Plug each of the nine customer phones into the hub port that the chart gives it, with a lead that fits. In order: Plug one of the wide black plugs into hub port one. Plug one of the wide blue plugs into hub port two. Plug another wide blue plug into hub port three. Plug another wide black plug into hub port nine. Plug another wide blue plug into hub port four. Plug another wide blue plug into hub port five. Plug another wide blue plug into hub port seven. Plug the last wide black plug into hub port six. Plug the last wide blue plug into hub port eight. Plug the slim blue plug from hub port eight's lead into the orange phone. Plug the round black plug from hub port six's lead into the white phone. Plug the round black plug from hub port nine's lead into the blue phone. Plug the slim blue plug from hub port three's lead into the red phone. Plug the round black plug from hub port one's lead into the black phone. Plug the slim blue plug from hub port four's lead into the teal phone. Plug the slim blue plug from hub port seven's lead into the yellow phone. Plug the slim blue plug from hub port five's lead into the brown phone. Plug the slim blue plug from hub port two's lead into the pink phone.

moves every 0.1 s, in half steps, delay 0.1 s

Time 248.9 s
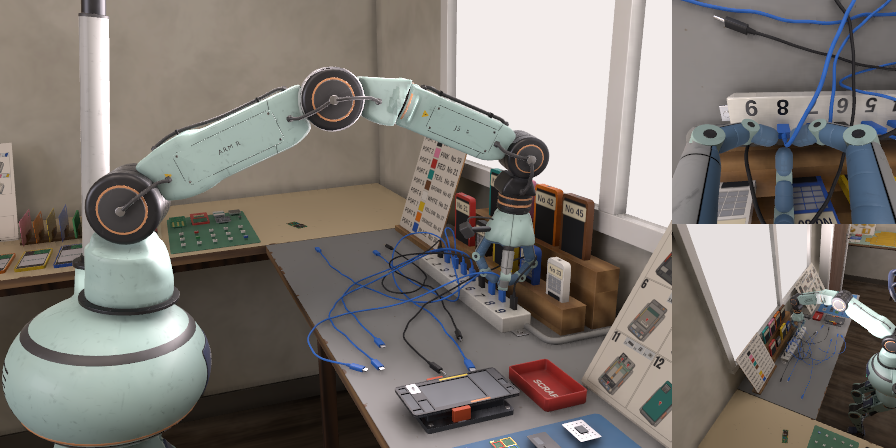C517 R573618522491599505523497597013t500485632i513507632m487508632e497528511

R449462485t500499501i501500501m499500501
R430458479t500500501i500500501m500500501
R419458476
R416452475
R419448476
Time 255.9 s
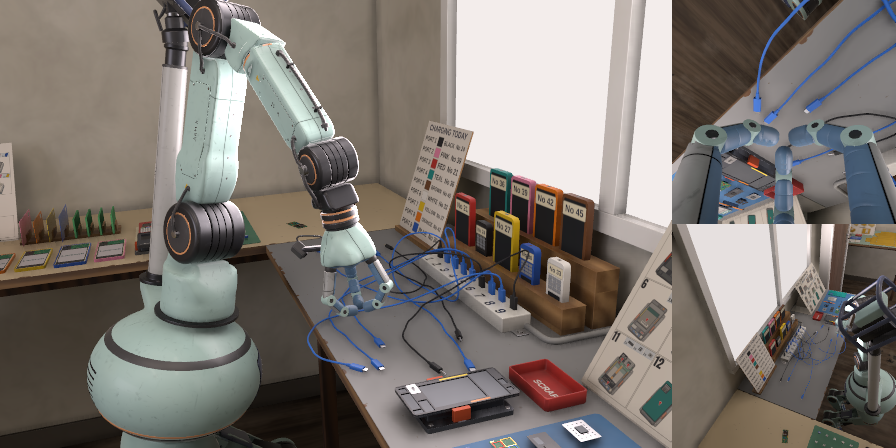C517 R505615485518598493582489556012t500486633i512507633m488507632e450499543

R478550468495514498500
R490536485497508499500
R497520495
hold
hold
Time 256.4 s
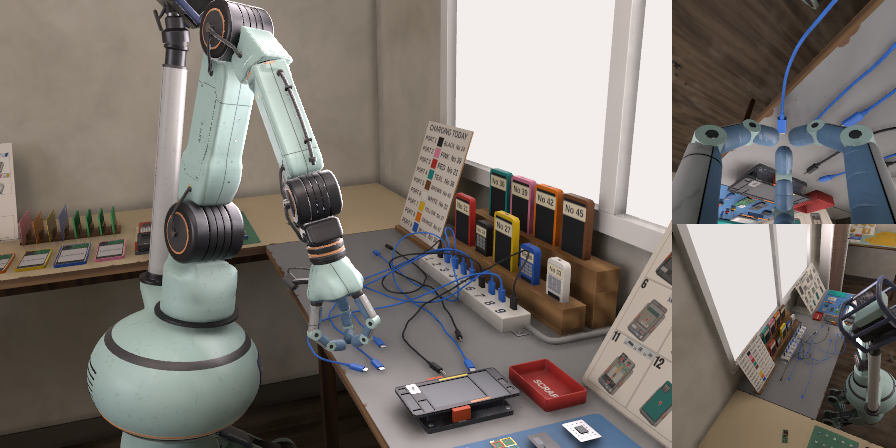C517 R501625478519597488587488548012t500486633i512507633m488507632e457500536

hold
R500510500500502500500
R501522497
R501530497500502500500
R501532497
R502526499
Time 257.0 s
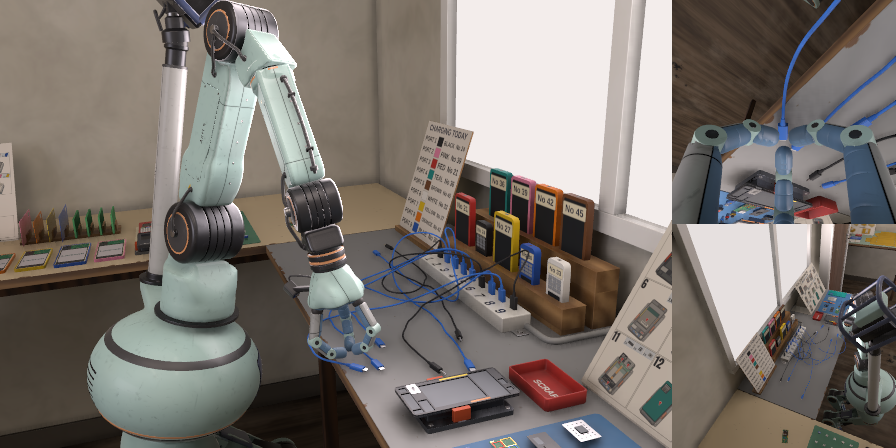C517 R501629478519597488588489547012t500486633i512507633m488507632e459501533

R500516500
R500510500
R500508500
R503504501
R505500502m500500501
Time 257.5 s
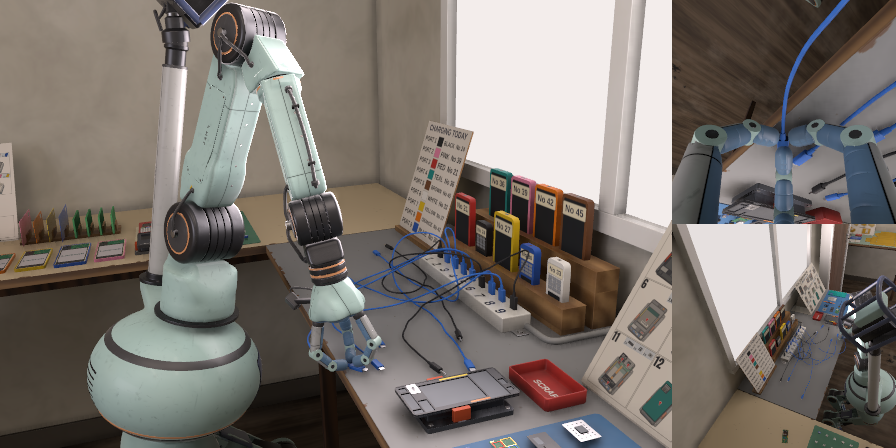C517 R501633478519597488588489547012t500486633i512507633m488507632e463502530

R508500502
R508502502
R505502502
R503504501m499501502
R502508499t500501499m499502502
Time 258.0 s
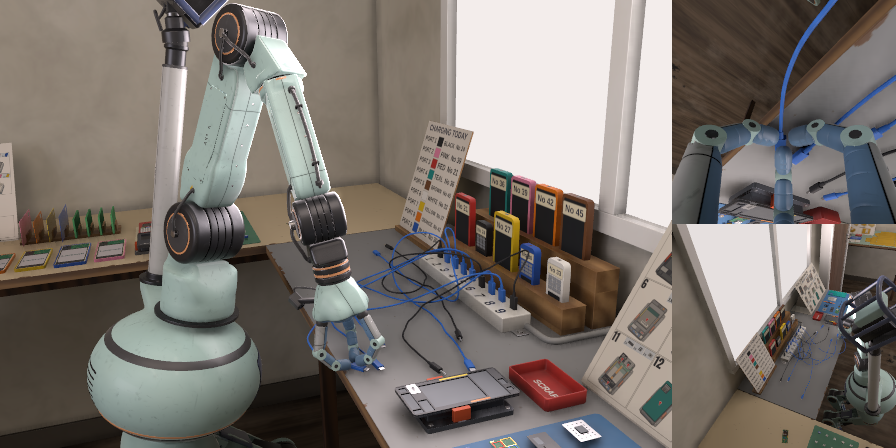C517 R503633478519597488588489547011t500485633i512507633m488506632e463503530

R500510500
Rm499502503
Rm498502504
Rm498502505
hold
R501510502i496497500m501500504
R501512502m502499503
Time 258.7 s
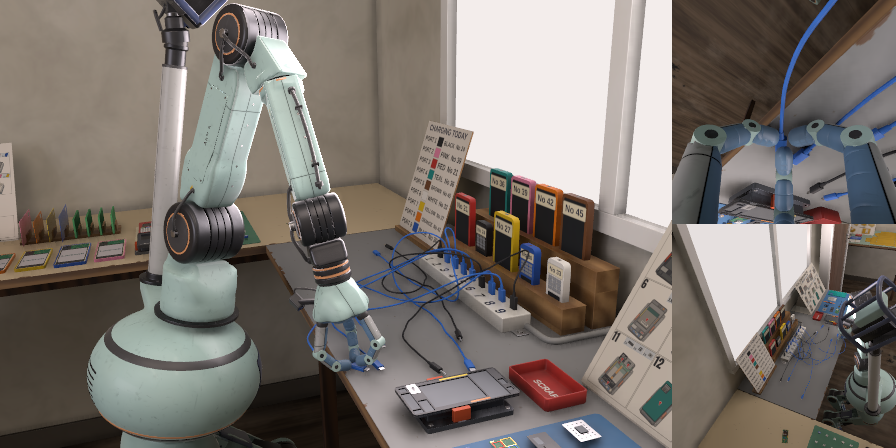C517 R503634478519597487588488547011t500486633i512507633m489506630e463503530

R501514502i495497500m502499502
Ri495497500
Rt500500501i500500499
R500512500
Rt500501499i497498498m499501501
R501510502t500503498i494496496m501499500
R501508502i494496497
Rm502499501
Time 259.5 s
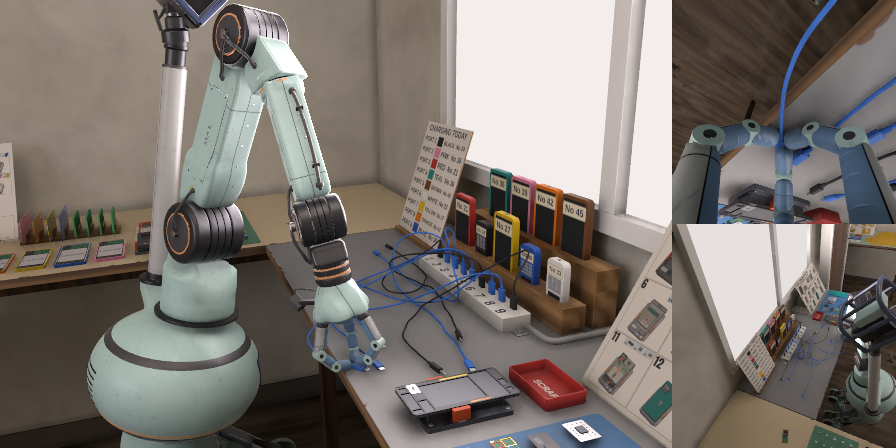C517 R503634478519597488588489547007t500485631i507505632m490505629e464503529

R500504500t500504499i494496497
R500498500i493495496m502499501
R500490500t500505498i493495495m502499500
R500474500i495496496m503499499
R500460500i495497497m502500500
R500458500t500503499
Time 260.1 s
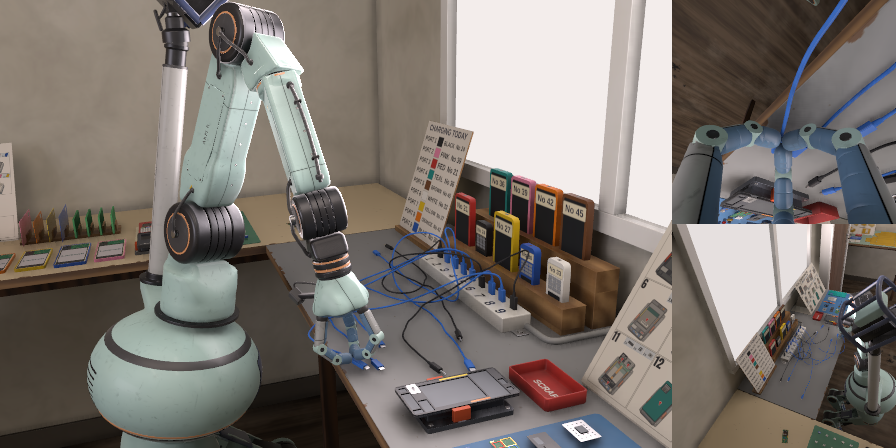C517 R503630478519597488588488547002t500488631i505504632m492504630e461502531

R500462500
R500476500t500503499i495496496m503499499
hold
hold
hold
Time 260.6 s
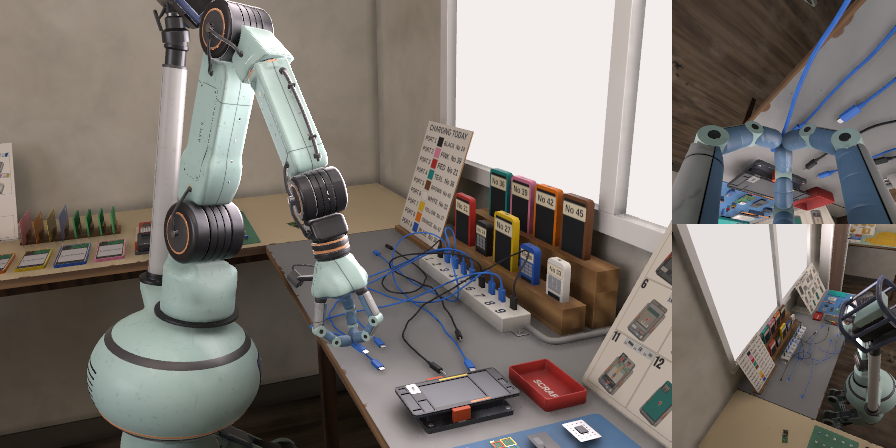C517 R503623479519597488588488547002t500488632i505504633m492504630e457500536

R500498500
R500486500e498488501
R500472500e497472499
R502460499e497462499
R502450499e493458504
R501452502e493458504
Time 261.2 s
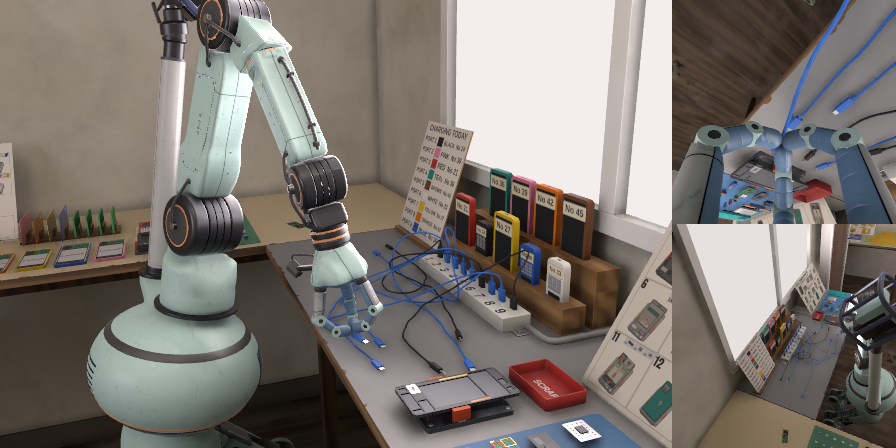C517 R503617478519597488588488547002t500488632i505504633m492504630e456495537

R501458502e496458500
R500460500e499458498
R502458499e499458498
R503460501e499458498
R501464502e502458495
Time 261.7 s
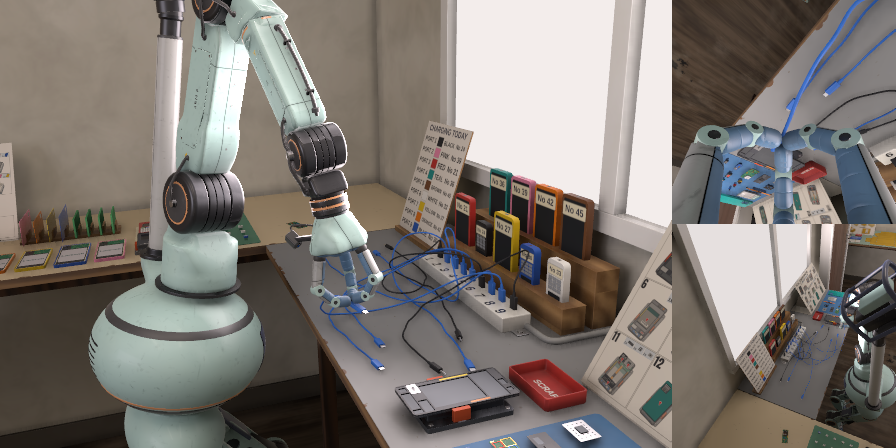C517 R504605479519597488588488547002t500488632i505504633m492504630e454484537

R500462500e502456495
R500462500e501454493
R500468500e505454488
R497480499e509458484
R496492497e505478488
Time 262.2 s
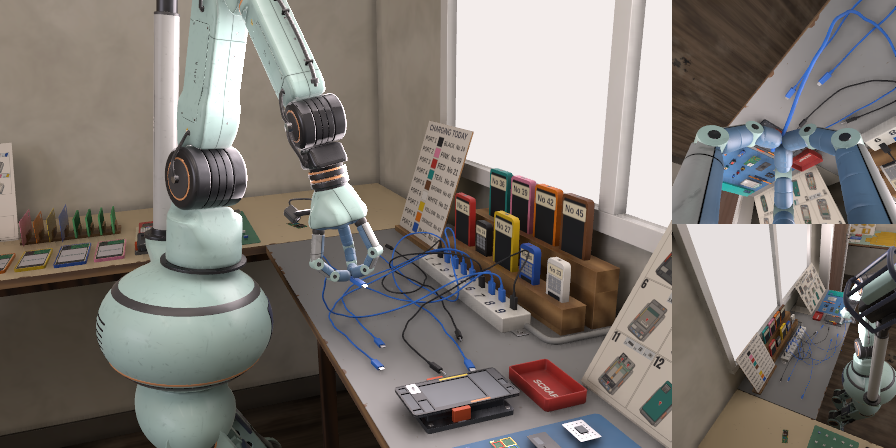C517 R504595479519597488588488547002t500488632i505504633m492504630e455472535

Re501494497
hold
hold
hold
hold
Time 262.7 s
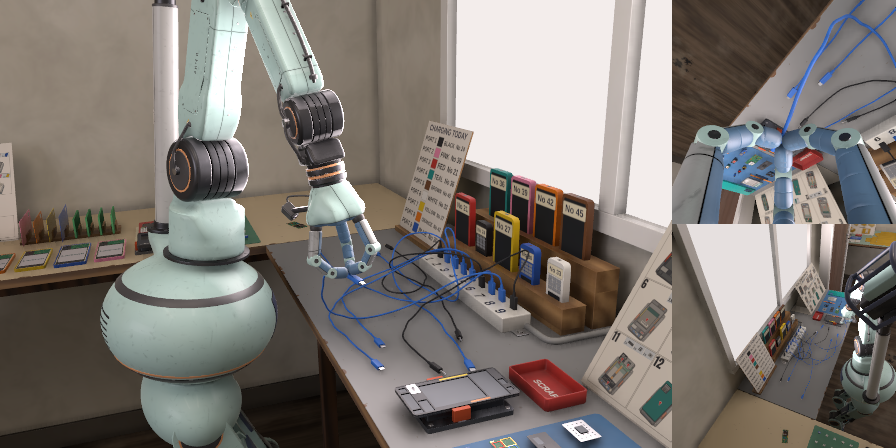C517 R503594478519597488588488547002t500488632i505504633m492504630e456469534

hold
R503492514501496502500
R509484534502492504500
R518474559501486506500
R526466577502482508500
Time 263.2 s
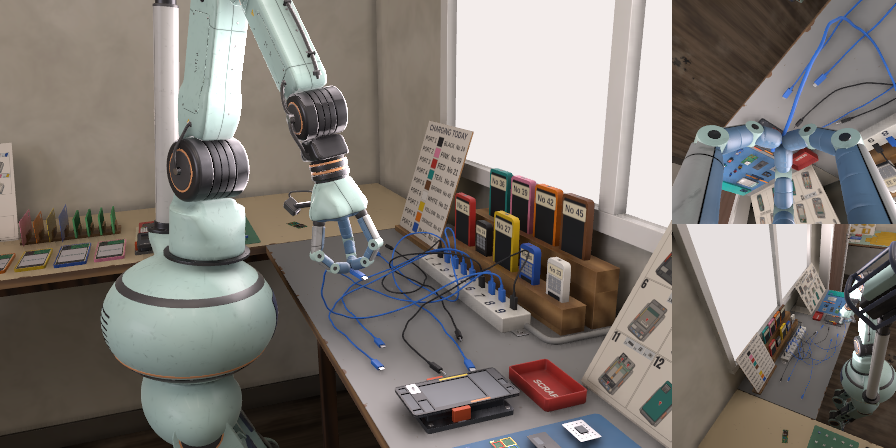C517 R504592482518598489586489549002t500488632i505504633m492504630e454468536

R529462587505478509500
R530460589507478508500t500504498i493495495m504498498
R535462586506476511500t500505497i493495494m505498497
R542466582506476511500i492494493
R556472579506476511500
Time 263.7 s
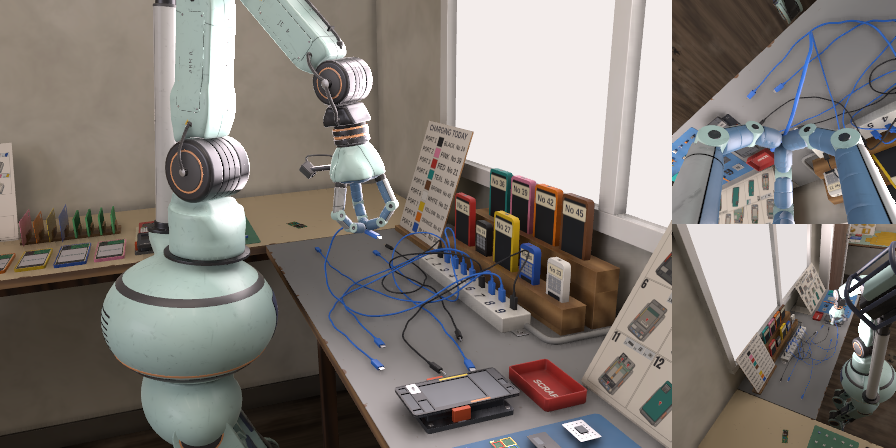C517 R511582505512599494576495565002t500489632i505504633m492504631e446467545

R567476573506474511500
R575480571504474512500
R577480567504474512500
R581484561503474510500
R586486554503474510500
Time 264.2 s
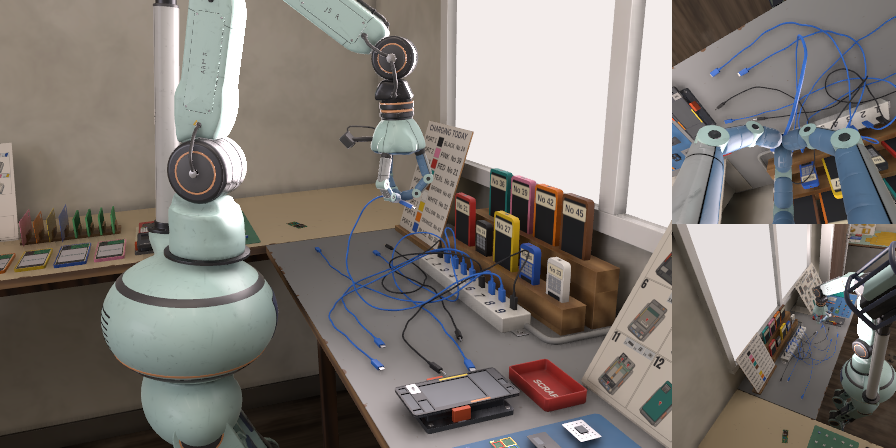C517 R529576525501600498559501581002t500489632i505504633m492504631e455468542

R593490541503474510500
R598494531501476511500
R599498524500476509500
R601498523500476509500
R599498524500478509500
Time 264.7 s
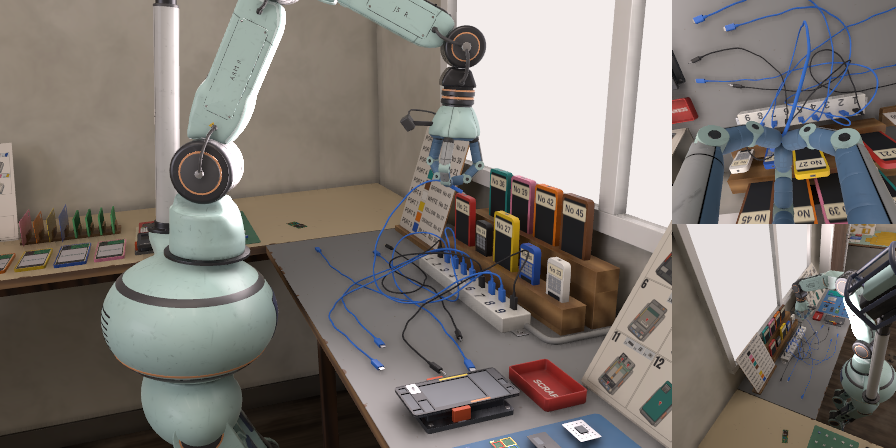C517 R554573537491600498537506593002t500489632i505504633m492504631e480477542

R601498527499482507500
R598498531500488504500
R593502534500494500500
R580510530500498500500
R562518523
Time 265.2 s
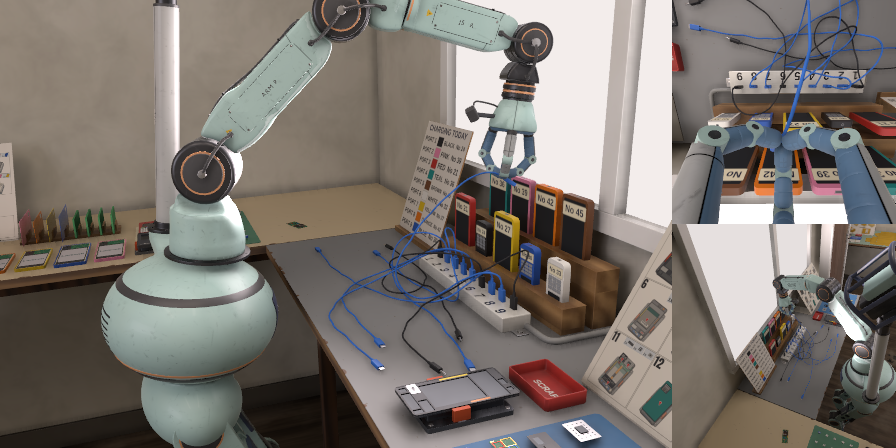C517 R581573545485599495523508597002t500489632i505504633m492504631e505496545

R547524516
R533522510500500496500
R524510507503500489500
R522496506506500481500
R519490506506500474500
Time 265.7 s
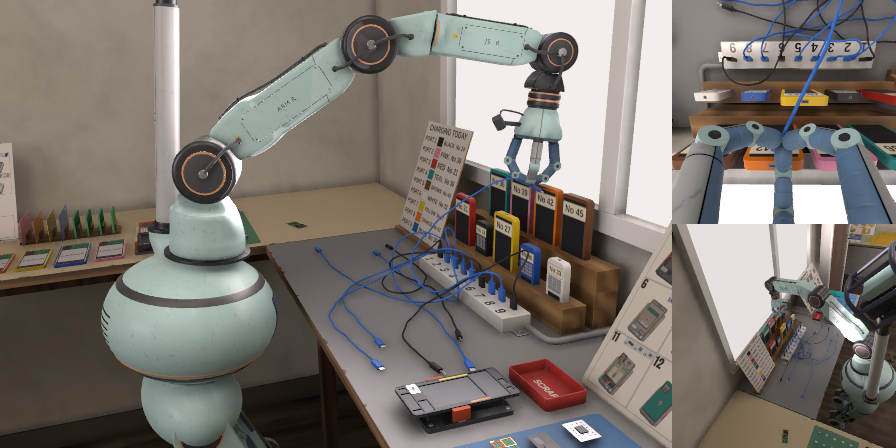C517 R593577549487599496523507597002t500489632i505504633m492504631e514508546

R519488506509500470500
R519492506510500467500t500504498i494496495m503499498
R519496506511500465500t500502499i496497497m501500500
R518496504510500467500
R516496505509500470500i495496496m502500499
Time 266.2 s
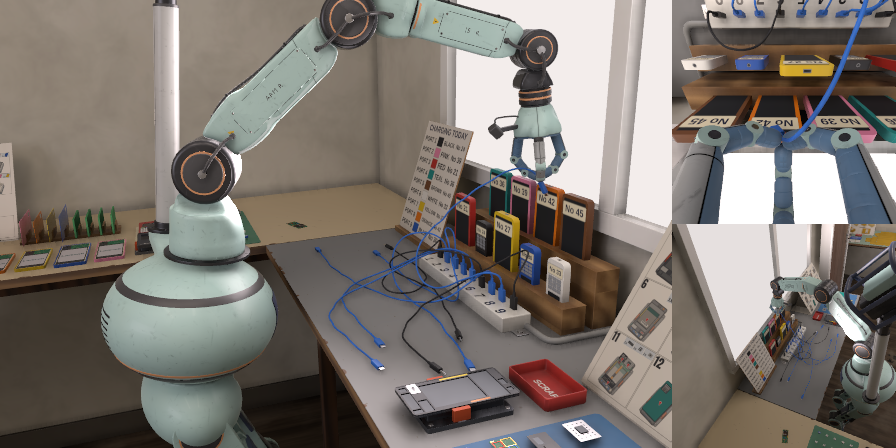C517 R599575551515599504523492597002t500488632i505504633m492504631e505495545

R514498506506500474500i496496496m502500499
R511498503505500479500t500503498
R503498501505500488500i496496496
R495498498i496496497
R486490496499500503500t500502499
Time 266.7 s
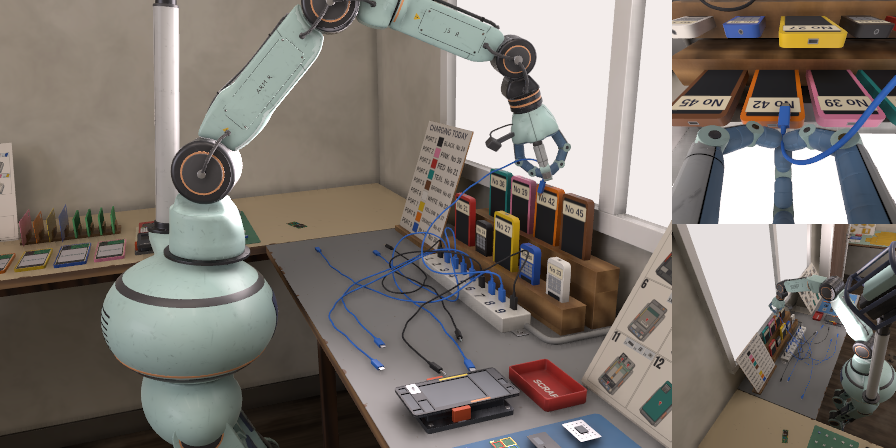C517 R603574552535593510520482596002t500489632i504504633m491504631e498489544

R484478495498500505500
R492468498498500508500
R504464500498500508500
R511474503497500506500
R514486504498500505500
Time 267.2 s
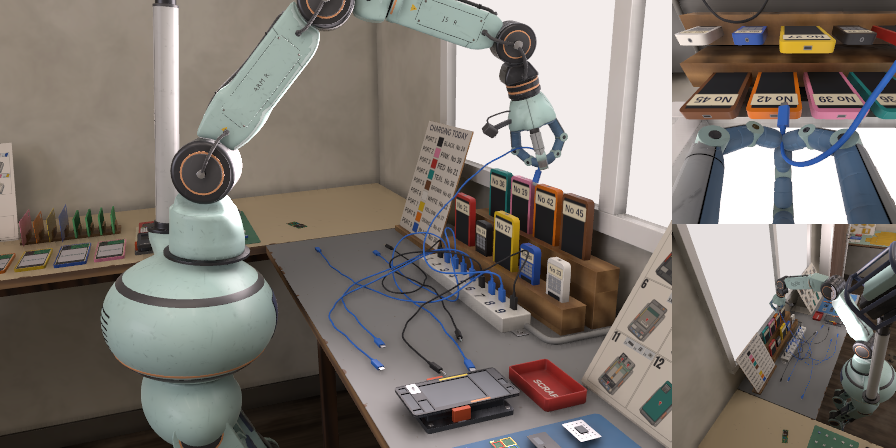C517 R601568551531595509521484596001t500489632i504504633m491504631e497488544

hold
hold
hold
R502500499503508496500
R504500498503518494500
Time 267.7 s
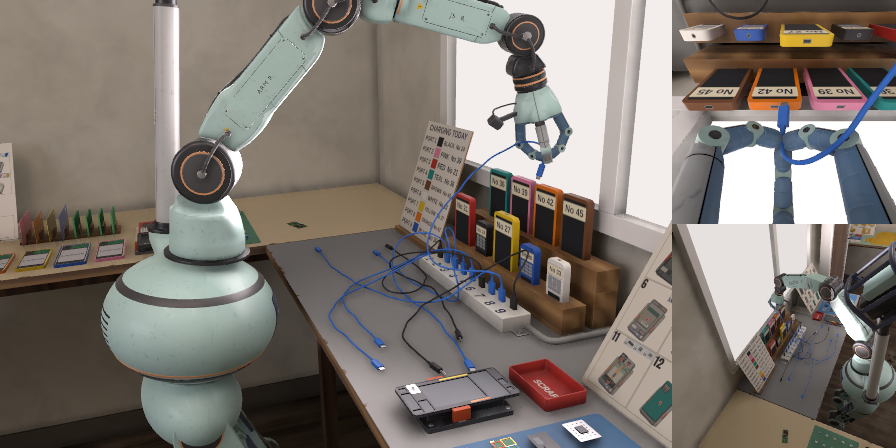C517 R602566552528596508521485597001t500489632i504504633m491504631e499490544

R503502496504526491500
R504502498507530487500
R503502496507530487500
R503502496508530489500
R504502498508530489500
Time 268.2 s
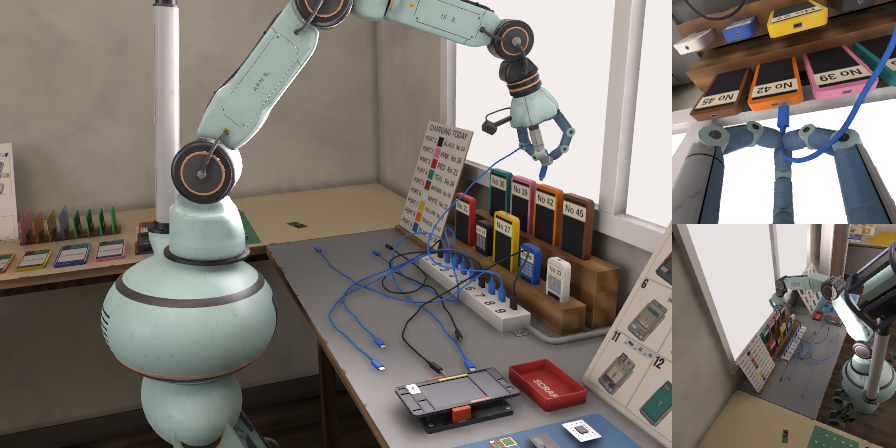C517 R603567551539592505542478588001t500489632i504504633m491504631e495487545

R504502498505530488500
R503500496506526490500
R503500496504522491500
R503502496502512495500
hold
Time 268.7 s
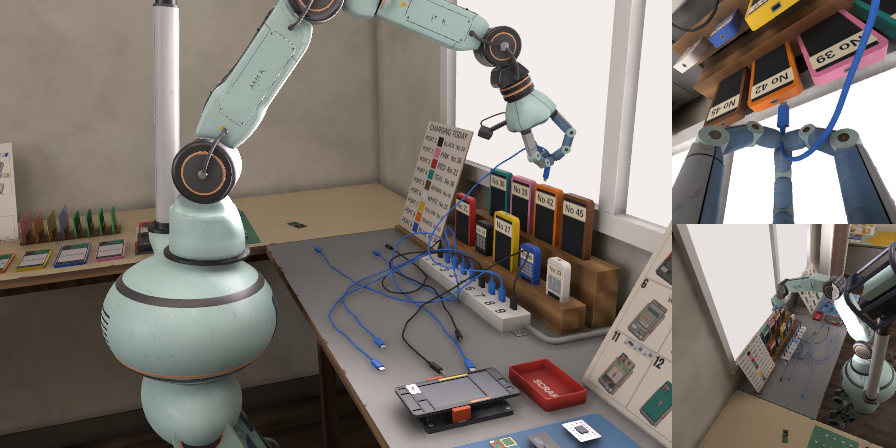C517 R605567550548588499560467573001t500489632i504504633m491504631e492485546

hold
hold
R500502496499508498500
R501502490499514494500
R502502487499516494500
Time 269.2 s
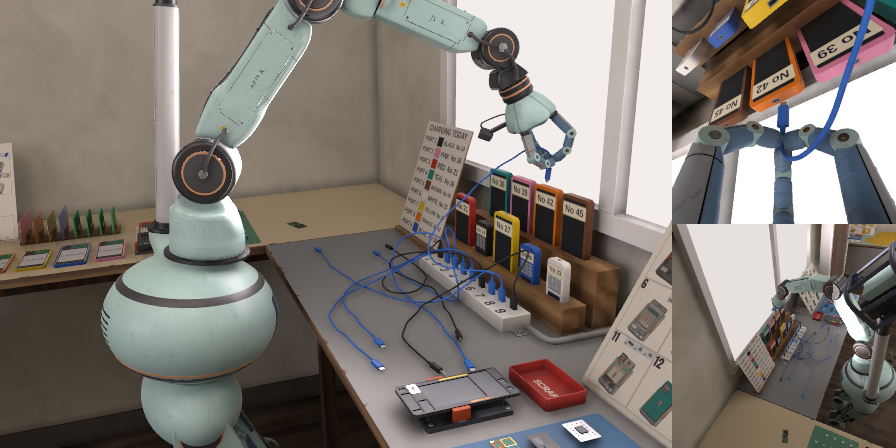C517 R605567549550587497563466570001t500489632i504504633m491504631e492484546

R501502488497516495500
R501504493498510496500
R501506497
R500506500
R500506500
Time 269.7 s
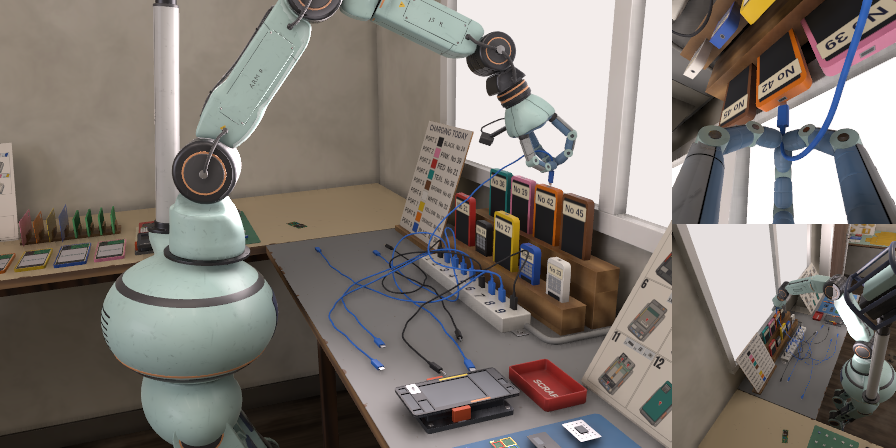C517 R605568547552585492568465564001t500489632i504504633m491504631e491484547

R500506500
R500506500
R497506504
R495506507t500503499m503499499
R493506508i495496496m504499498
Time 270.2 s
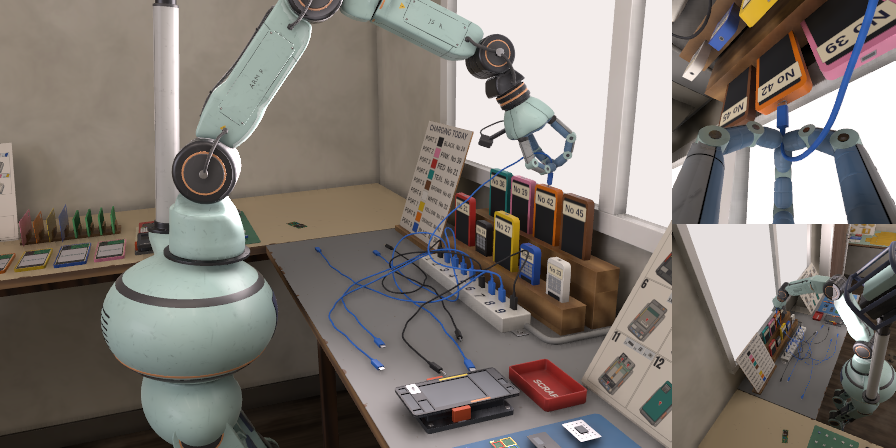C517 R605569547552585492568464564001t500489632i504504633m491504631e492484547

R493506508
R497510506
R501514502
R503514501t500502499
hold
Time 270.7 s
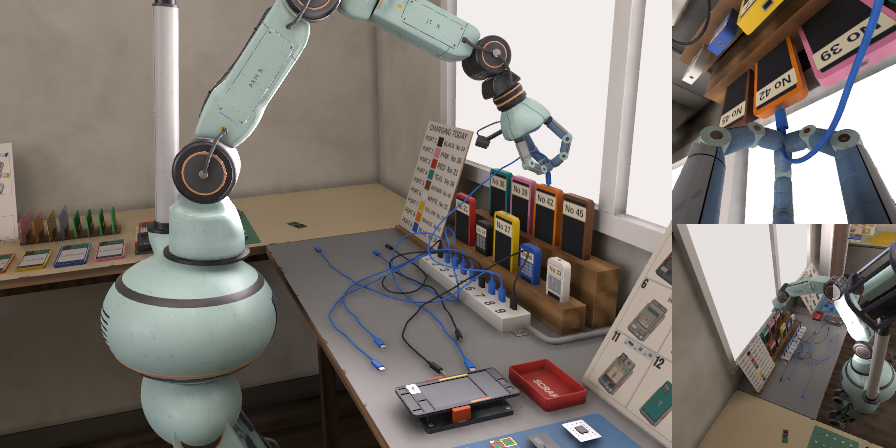C517 R604570549553585492568464564000t500491631i503505632m491504631e491484547

hold
hold
hold
R499510498
hold
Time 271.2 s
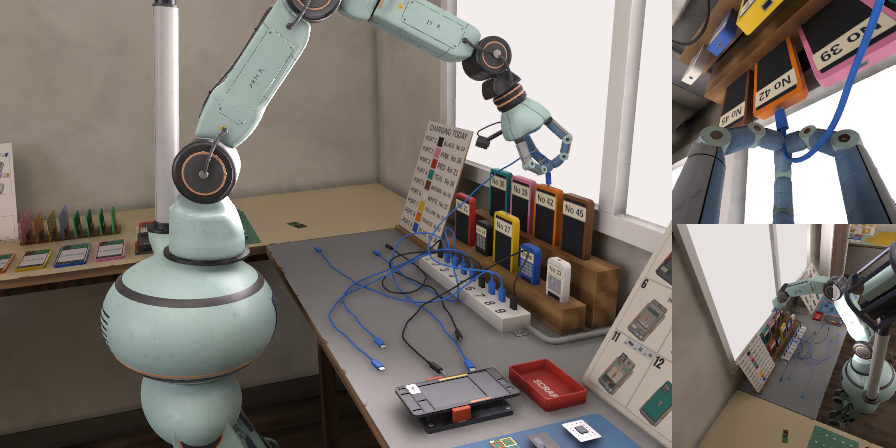C517 R604570549552585492568464564000t500491631i503505632m491504631e491484547

R500514500
R502516499
R502518499
R503510501t500502499i494496496m505499498
Rt500503502i496498501m503500502
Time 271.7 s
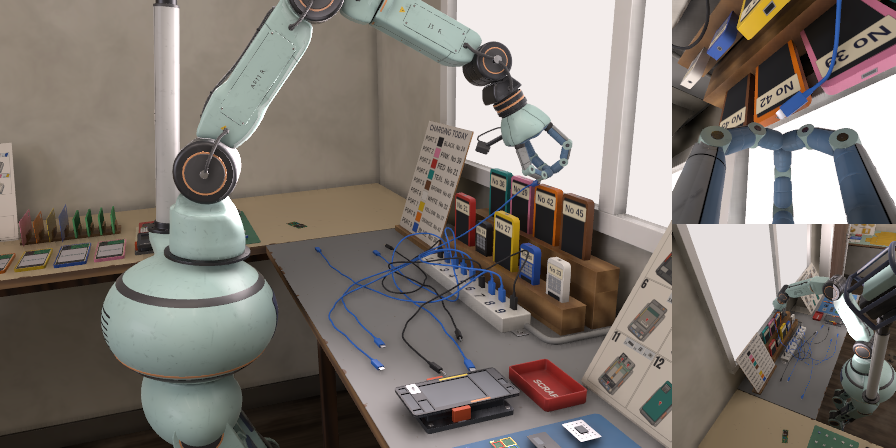C517 R604573548552585492568465564000t500491631i504502632m491503631e492485547

R500500500m504500501
Rt500504500i500499499m505499500
Rt500503498i498497496m504499498
Rt500505496i494496493m507497495
Rt500503497i495496495m505498496
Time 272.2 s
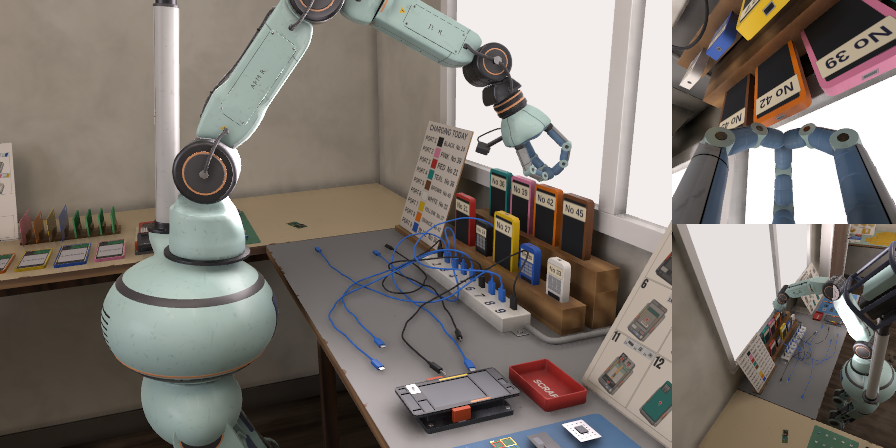C517 R604573548552585492568465564000t500492633i505504635m492504634e492485547

Rt500503498
hold
Rt500502498i496497496m504498497
hold
hold
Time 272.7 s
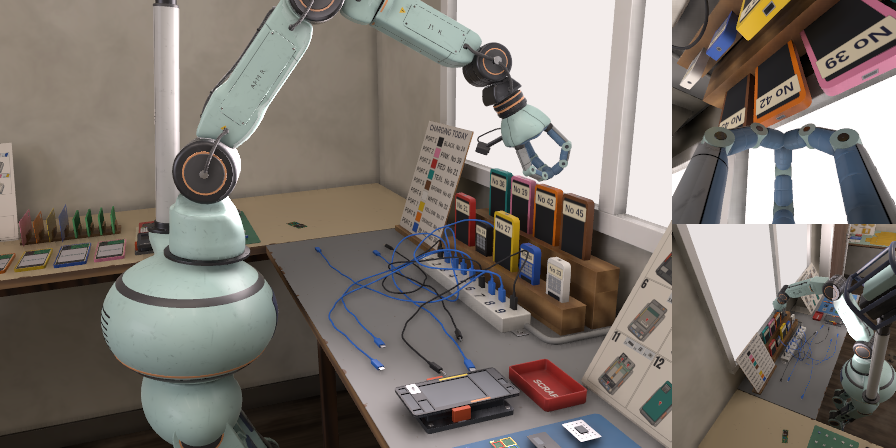C517 R604573548552585492568465564000t500492633i505504634m493503633e492485547

Ri497497497
Rm503498498
hold
hold
hold
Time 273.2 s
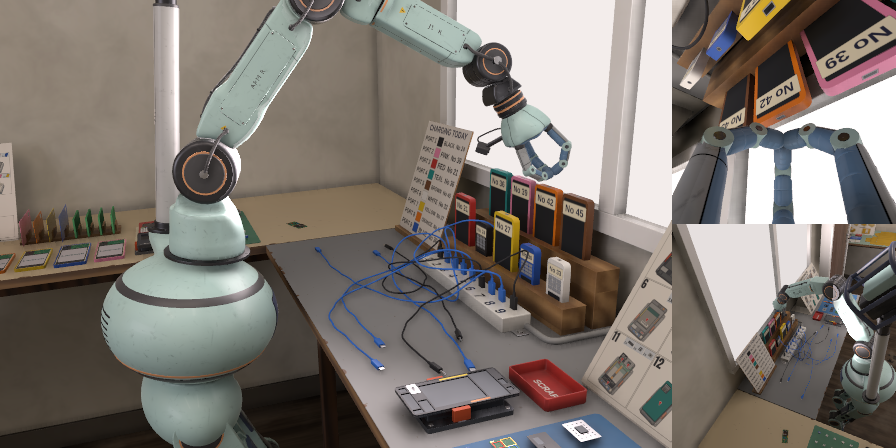C517 R604573548552585492568465564000t500492633i505503634m492503633e492485547

hold
hold
hold
hold
hold
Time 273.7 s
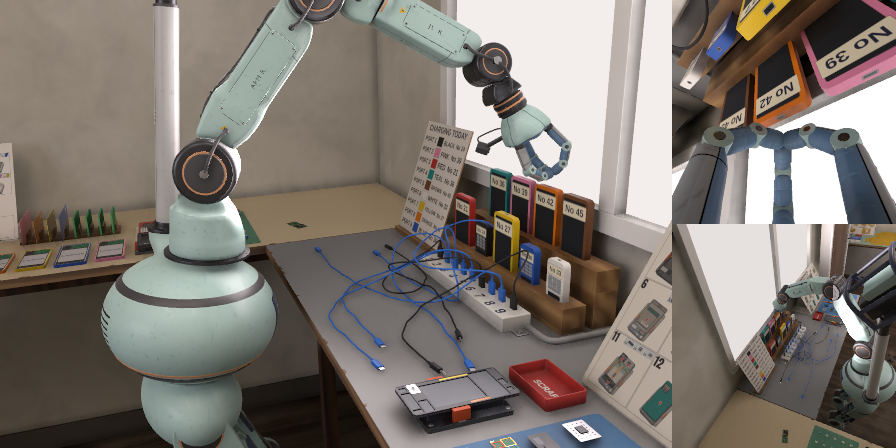C517 R604573548552585492568465564000t500492633i505503634m492503633e492485547

hold
Rt500502499
hold
hold
Ri497498497
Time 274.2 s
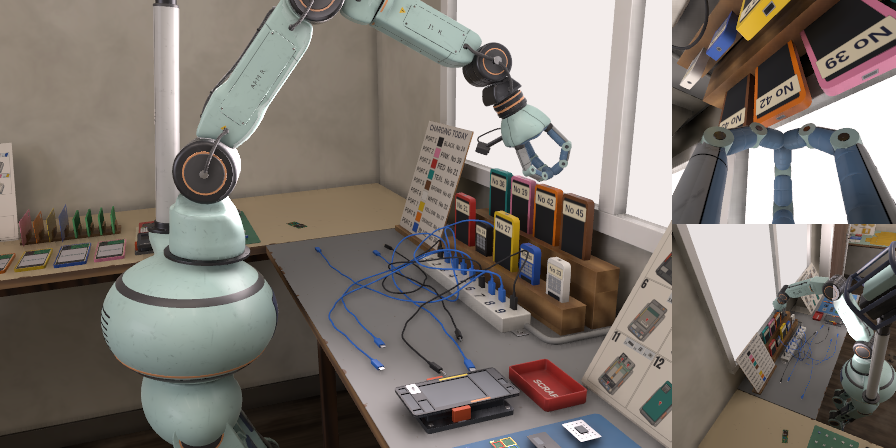C517 R604573548552585492568465564000t500492633i505503634m492503633e492485547

hold
hold
hold
hold
hold
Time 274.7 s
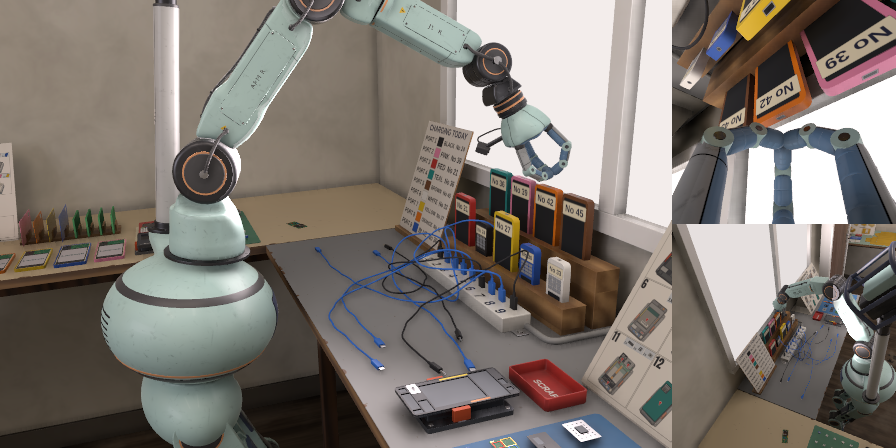C517 R604573548552585492568465564000t500492633i505504634m492503633e492485547

hold
Rm502499498
hold
hold
hold
